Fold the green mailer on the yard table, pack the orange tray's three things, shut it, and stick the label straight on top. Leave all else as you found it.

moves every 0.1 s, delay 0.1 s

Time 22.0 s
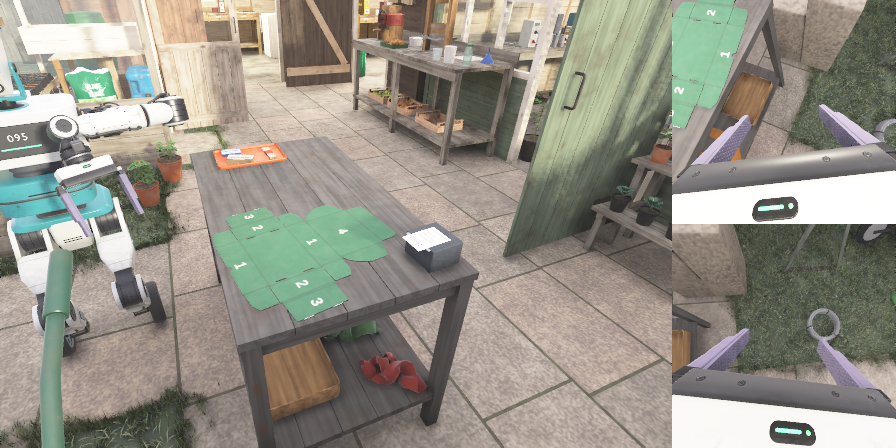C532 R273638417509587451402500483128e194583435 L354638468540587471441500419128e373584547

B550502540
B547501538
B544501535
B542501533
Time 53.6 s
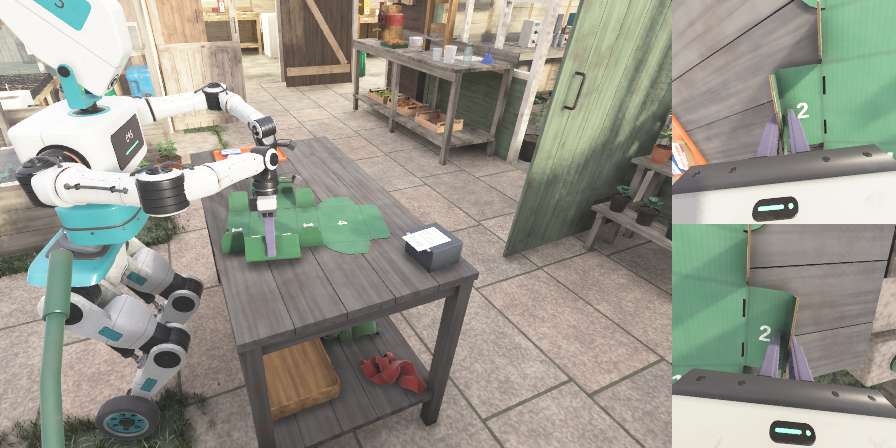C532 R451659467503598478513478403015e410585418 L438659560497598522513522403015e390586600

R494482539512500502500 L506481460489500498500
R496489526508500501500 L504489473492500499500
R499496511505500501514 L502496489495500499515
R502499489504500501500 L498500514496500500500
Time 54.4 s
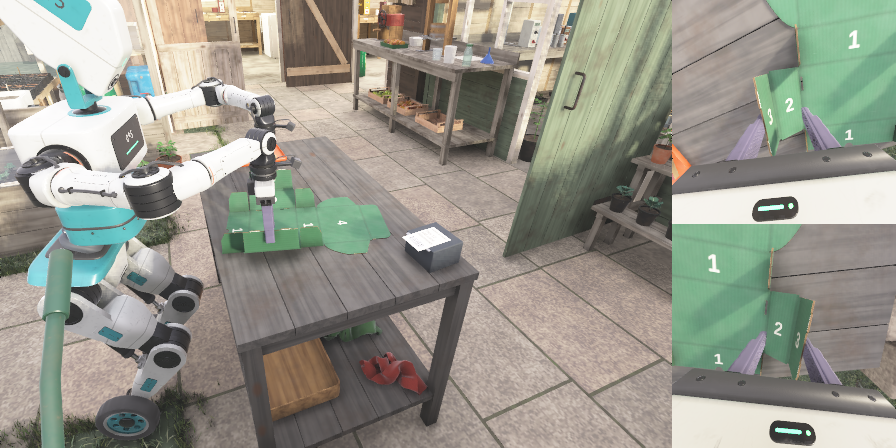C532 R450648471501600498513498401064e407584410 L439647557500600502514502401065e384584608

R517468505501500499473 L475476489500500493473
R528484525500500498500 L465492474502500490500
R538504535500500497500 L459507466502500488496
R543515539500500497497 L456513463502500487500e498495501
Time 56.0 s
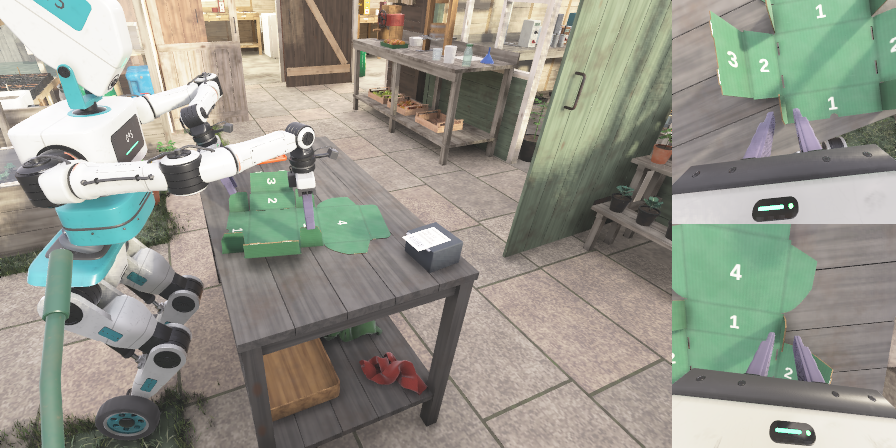C532 R477649487507600501514500401034e414586439 L410649540531595504514500401034e381581612

R502519503 L507519502
R502517503500500500495 L506516502500500500495
R501510502 L503509501
R501503501 L501503500
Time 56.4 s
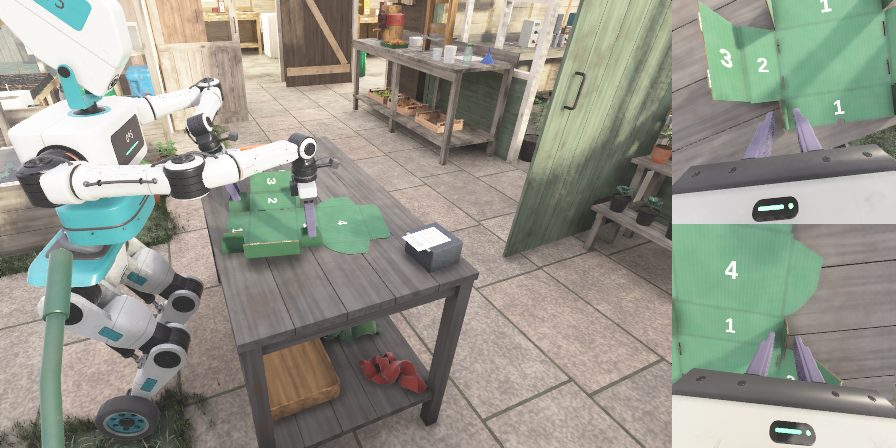C532 R478657488507600501514500401034e414589441 L412657541530595505514500401034e381585612

hold
R500500500500500500495 L500500500500500500495
hold
R500500500500500500495 L500500500500500500495
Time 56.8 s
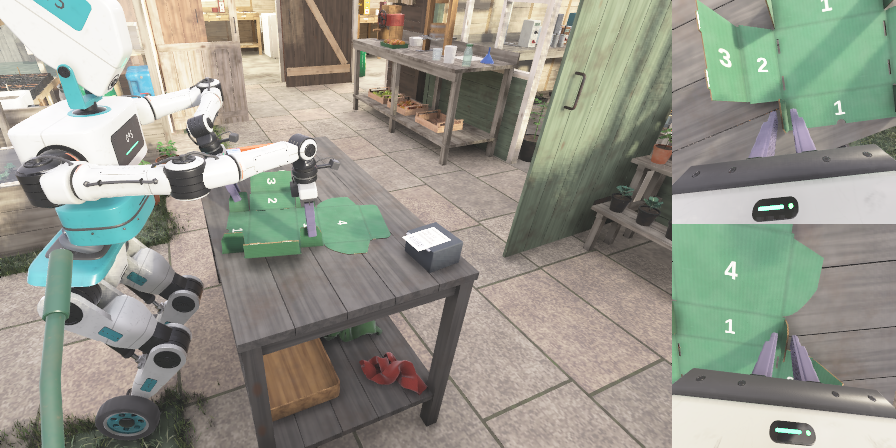C532 R478657488507600501514500401024e414590441 L412657541530595505514500401025e381585612

hold
R500500500500500500495 L500500500500500500495
hold
R500500500500500500495 L500500500500500500495
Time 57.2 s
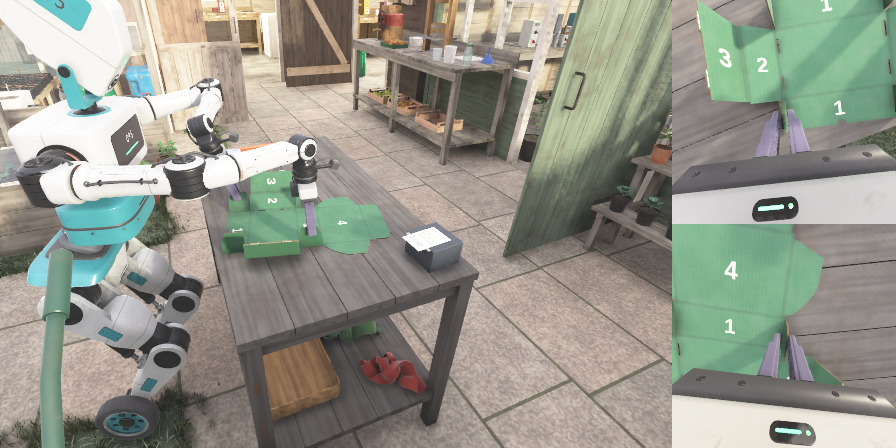C532 R478657488507600501514500401014e414590441 L412657541530595505514500401015e381585612

hold
R500500500500500500497 L500500500500500500497
hold
R499500500500500499497 L501500501500500501497
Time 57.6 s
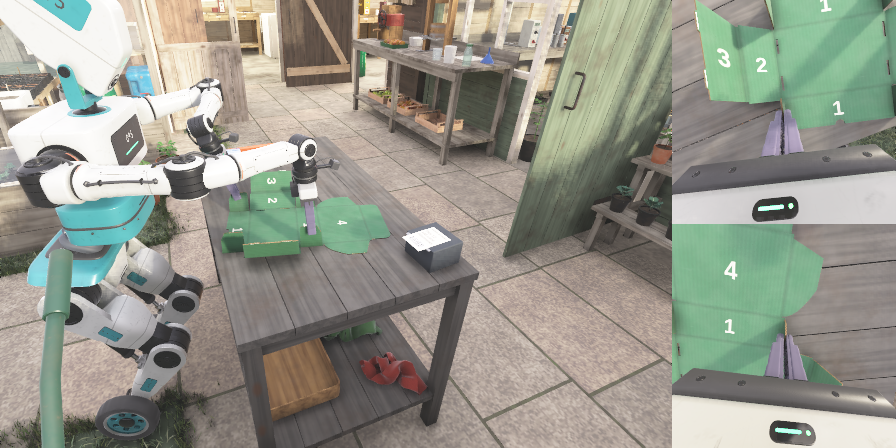C532 R478657488507600501514500401003e414590441 L413657541530595504514500401003e381586612

R498499500500500496500 L504498501499500508500
R497498498501500492500e500493476 L508497501498500517500
R496497498501500489500 L511496500497499522505
R494497499501499488500 L512497500497499523500
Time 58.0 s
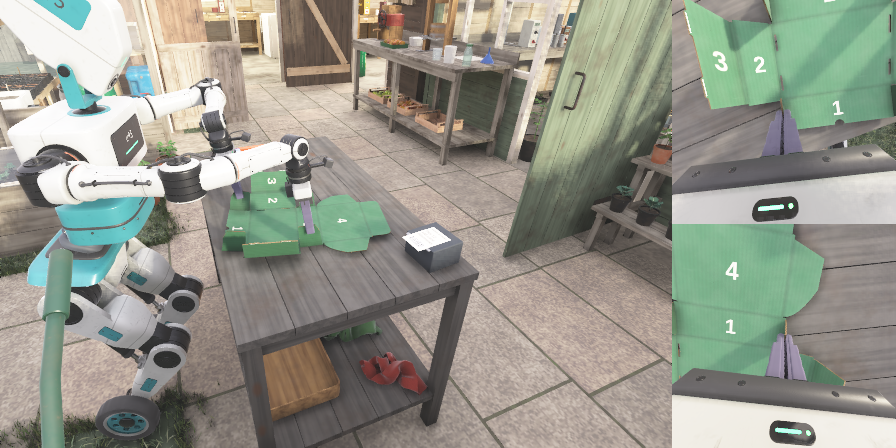C532 R477656488515599502513500401002e414588435 L415656541513599502513500401002e382585612

R493497499502499487505 L513498501497499524500
R493497500502499487500 L514499502497499524500
R492498500502499488500 L515500502497499523500
R492498500502499488500 L515502502497499522500
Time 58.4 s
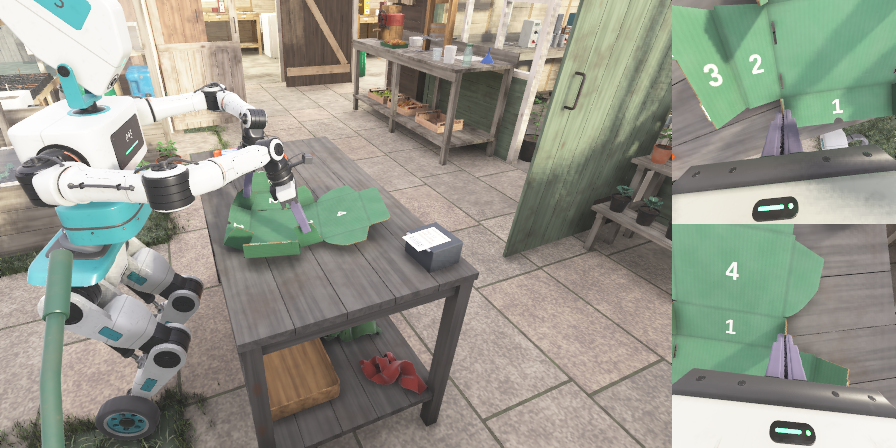C532 R474655488536593504512499401002e412586423 L420654541474597497513501401003e388588603

R491499500502498488500 L516504502497499518500
R491499500503498488500 L516507502498499512500
R491500500503499488500 L518512502
R491500501502498488500 L520518502501499497500
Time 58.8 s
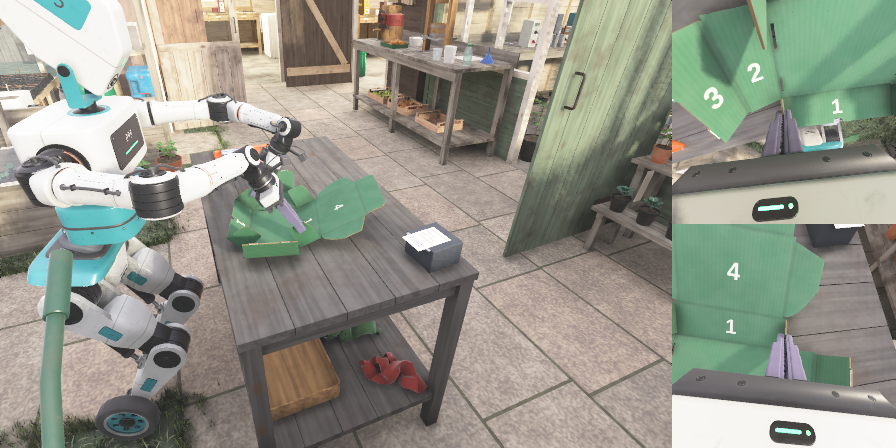C532 R471654487554584506512500401002e409586414 L426655542449586494512500401003e396593587

R491501501502498488500 L521523503501498493500
R491501501502498489500 L520526502502498491500
R492501501502498490500 L517528502502498489500
R493501502501498492500 L514527501502499488500
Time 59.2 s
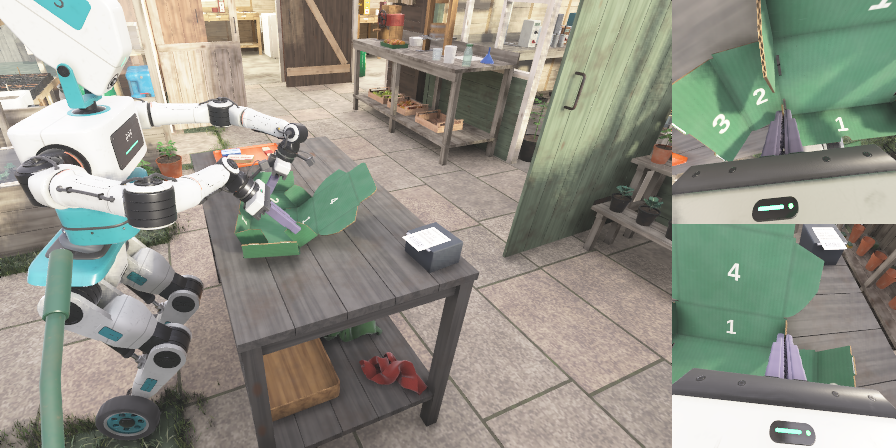C532 R468654487569571508512500401002e407588410 L434662543455589494512500401003e398595582

R493502501501499495500 L507512501502498486500
R494504501 L501498500503498481500
R493505501 L496489499504499477500e482479541
R492506502 L493485499504499478500
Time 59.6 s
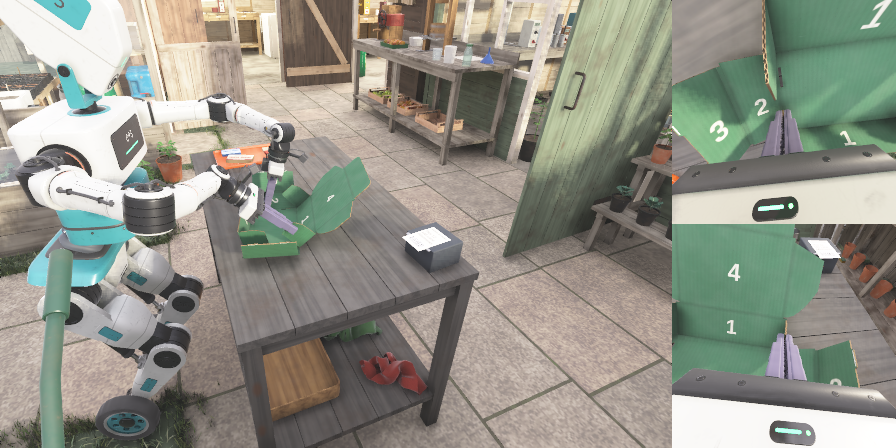C532 R466654486575566509512500401002e407591408 L435665543477597497513500401003e394594591

R493507501 L493484499503499480500
R493509500499498503500 L494486498502499482527
R492510500 L496491498500499489500
R491512500499498504500 L500493499499499496540
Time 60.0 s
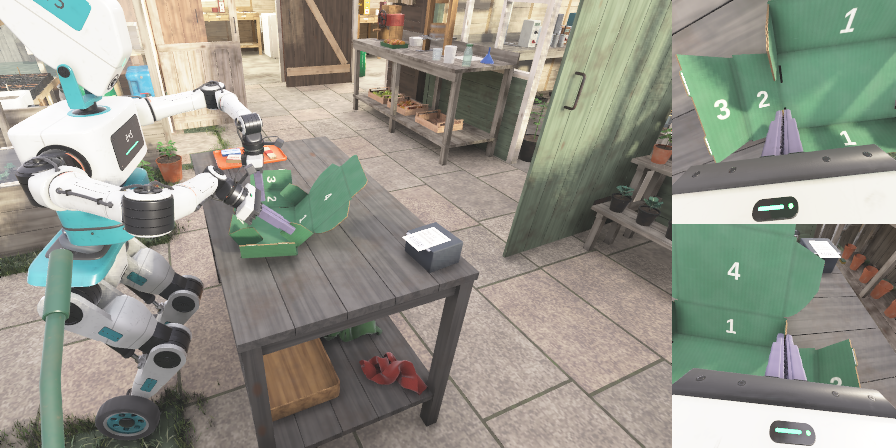C532 R464654486575565510512501401002e406591408 L432659543505600502513501401003e387586604

R492512500498499505500 L502482499500499499540
R493513498498500506500 L500470500500497500535
R492514498498500506500 L499473500499489501500
R492514498499500507500 L498484501499479501511
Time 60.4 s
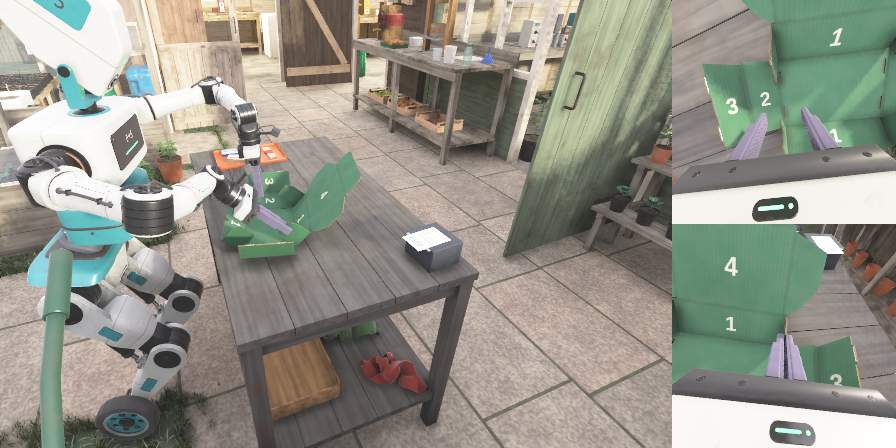C532 R462655487573567510513500401003e406591408 L431649543507600501521500402063e386581605

R492515498498499507500 L498493501500475501500
R492515498498499507500 L498497501500474502511
R493515498498499507500 L498499501499474502500e500496499
R493515498498499508500 L498500501499474501511
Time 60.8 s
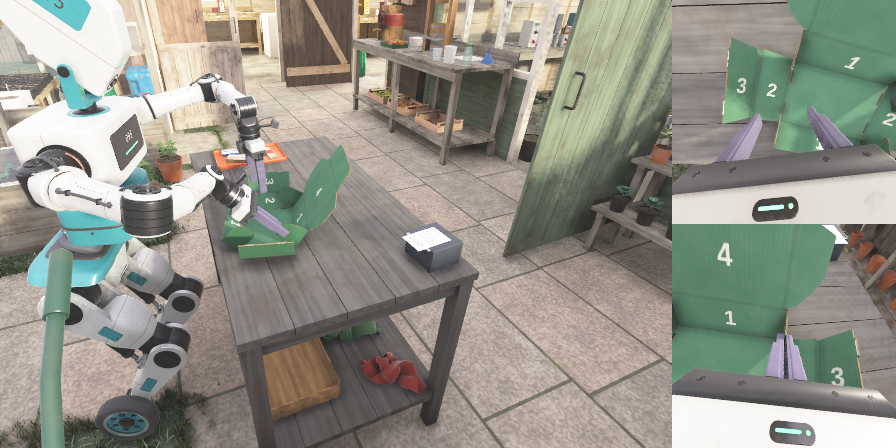C532 R459657486570571510513501401003e406591407 L430647543504600502553500415085e386580604

R493515498498500508500 L498500500499474501500
R494514498498500508500 L498500500499474502512
R494515498498500508500 L498499501499474501500
R495514498498499508500 L498499501500474501511
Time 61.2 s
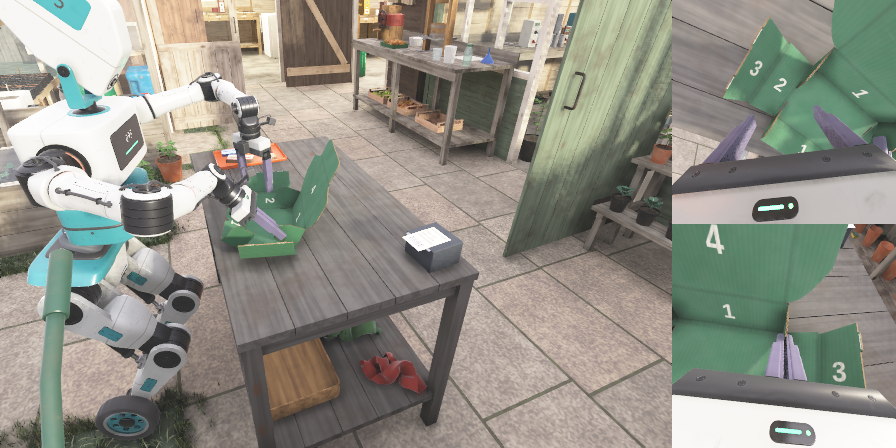C532 R457659486564576509513501401003e406591407 L429646544501600502585500447108e386579604

R495515498498500508500 L498499500500474502500
R495514498498500508500e502497504 L498499500499473502508e499496500
R495514498498500508500 L498499500499473501500
R497513498498500507500 L498499500499474501500
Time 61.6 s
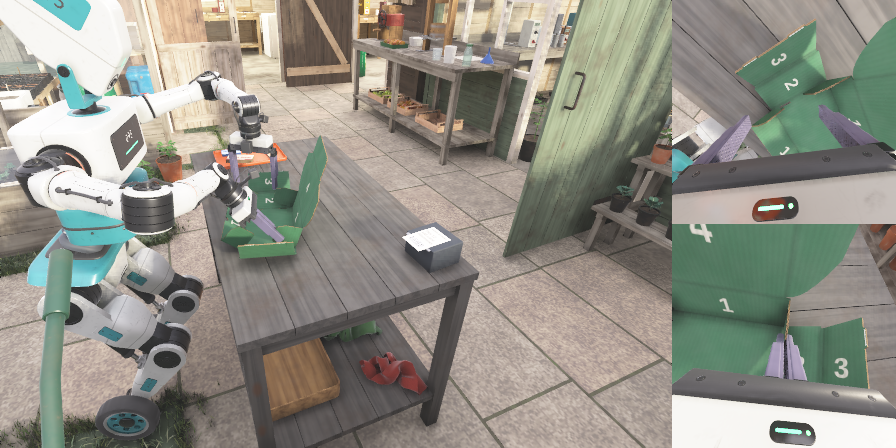C532 R455662486559580508513500401003e407590408 L428646544498600501598502481127e386578604

R497513498498500507500 L498499500499477501500
R497513498 L499499501500481501500
R499511498499500505500 L500500500500489501500
hold
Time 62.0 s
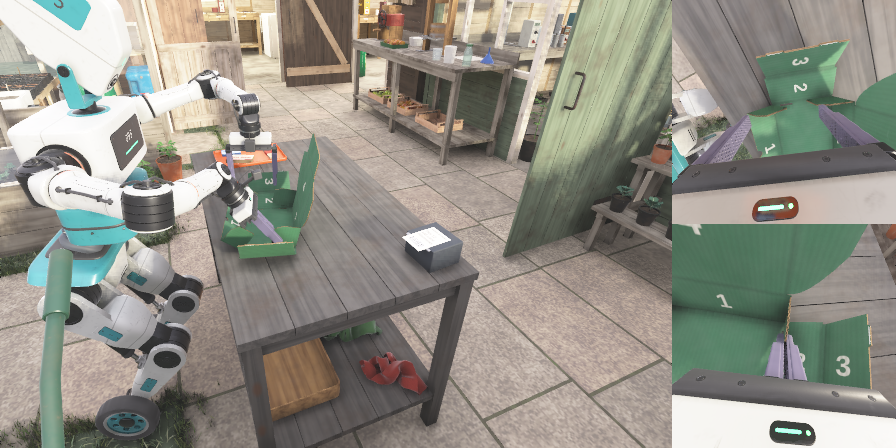C532 R454663486555583508513500401003e407589408 L427645544497600500599503513127e385577605

R501508499
R501507499499500502500
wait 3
L501501500
hold
hold
R501507499499500502490 L499508503501501495500
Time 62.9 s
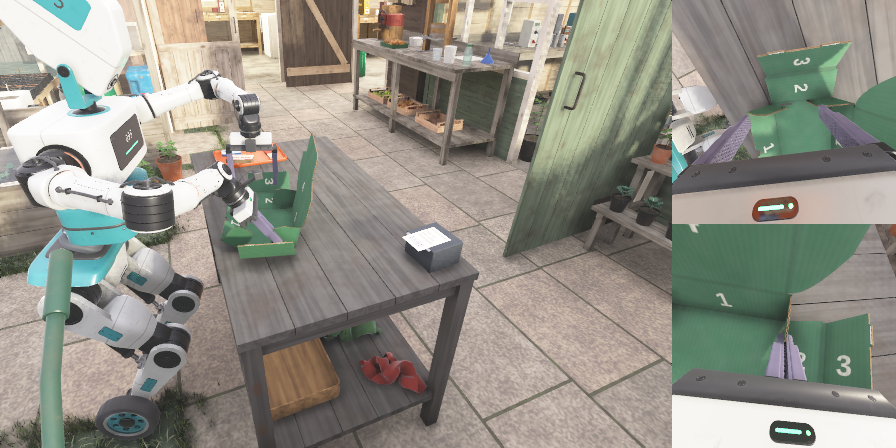C532 R454664486554584508514500401002e407589408 L427645544497600500599503513127e385577605

L499514504501501491500
L505513504500501493500
L511509502500501498495
L516506502500500502500
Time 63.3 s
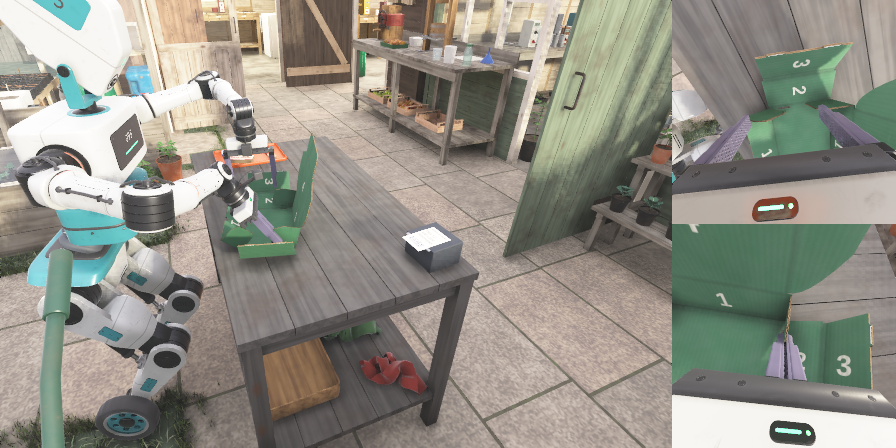C532 R454664486554584508514500401002e407589408 L428649545506600500599494512127e383579608

L519508503500499504500
L520511503500500505500
R501507499499500502522 L518512503500500505489
L512511502500500502500
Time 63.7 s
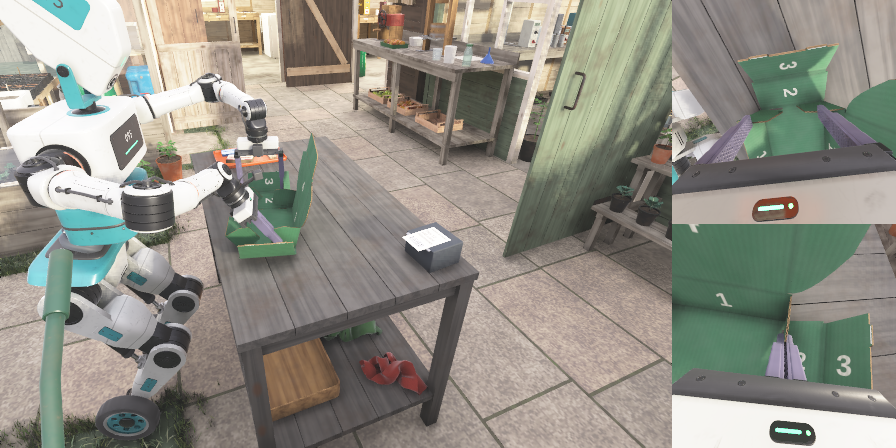C532 R454664486554584508514500401002e407589409 L434650546498600499599502512122e387580603

R501504499499500502532 L506511502
R501488499 L504512502
R502467499499500502536 L503512502500499501489
R502449499 L500513502
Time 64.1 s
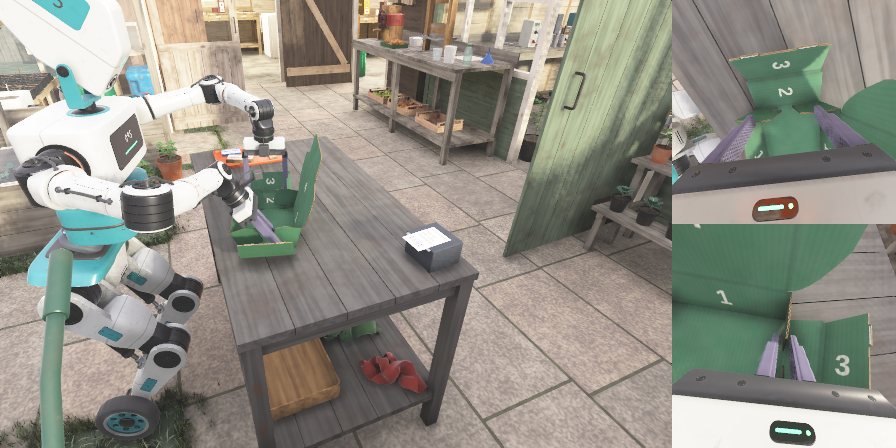C532 R454662486553584508514500401029e407588408 L437650546498600499599502512111e388581602

R501444497501503501509 L500512502
R499457491505511502500
R496475484510519504508 L501513502501500502491
R495487481512523506500
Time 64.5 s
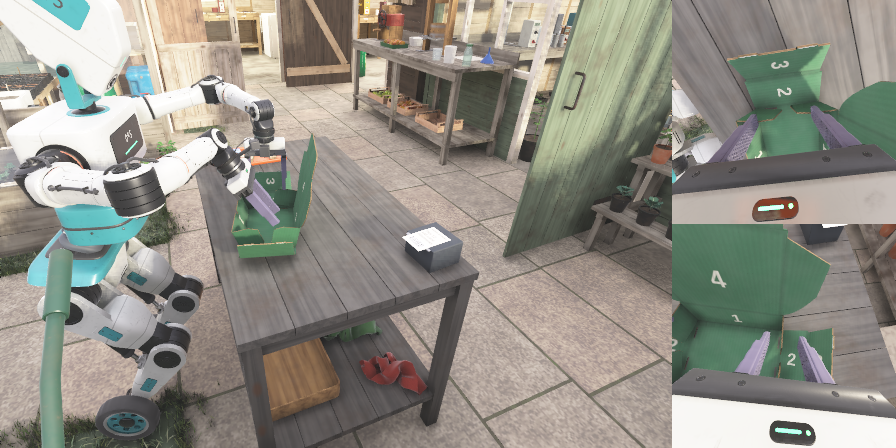C532 R453640483552585507506504400052e404579405 L438650546498600499599502512099e388581602

R494491480512525506508
R494494480512525505500 L501512502
R495494480513525505500 L501512502500500502494
R495494480513525505500e488500483
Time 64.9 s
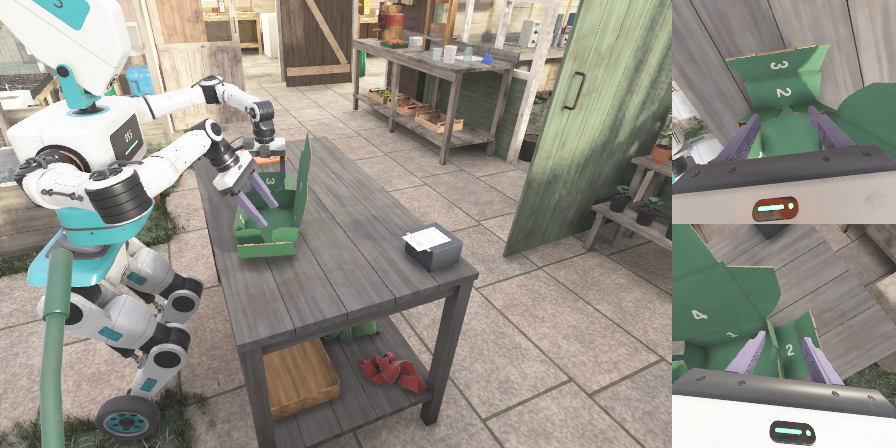C532 R450635475548588505469522407068e400579399 L438651546498600499599502512089e388581601

R496495480513524504509e487499483 L501512502e500502499
R501497480514524502500 L501512502501500501500
R505500479514524500500 L501512502501500501495
R508501479514524499500
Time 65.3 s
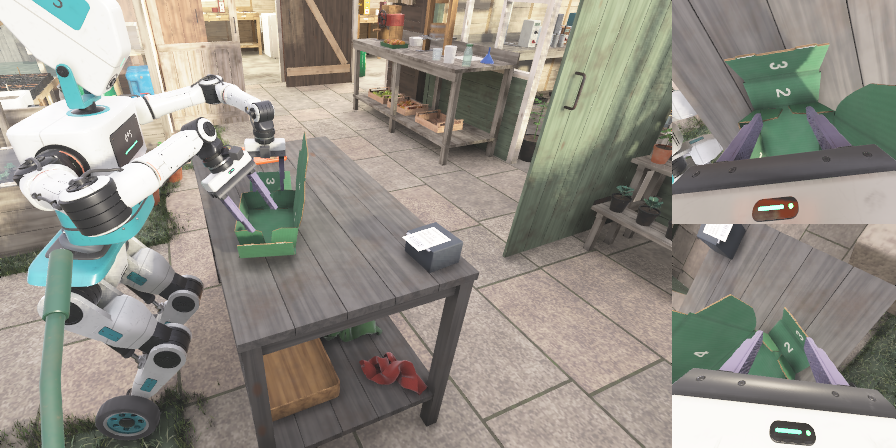C532 R448632466546589506437537432077e394579391 L438651546499600499599501512082e388581602

R509501479515524498507 L500511502500500501500
R510502479515523497500
R510502479514523497500 L500512502501500501494
R510502478514524497500
